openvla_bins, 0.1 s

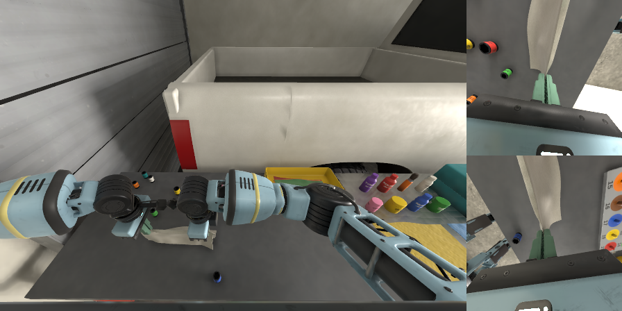R -90 247 507, 0 74 67, 4 -67 74, 2. L -283 244 512, 0 73 68, -5 68 -73, 3. Base. Head 0 40. Camera 635, 0 -77 -64

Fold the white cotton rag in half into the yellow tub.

131 118 125 132 128 128 11 131 118 124 132 127 127 10 128 128 128 128 128
